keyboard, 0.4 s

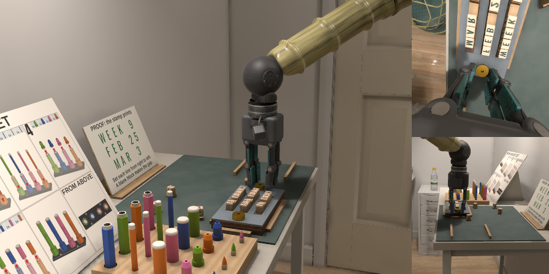R 117 406 1081, 0 100 0, -88 1 48, 29. Camera 1236, -1 27 96, 100 3 0

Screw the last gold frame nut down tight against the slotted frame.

> a12 q45
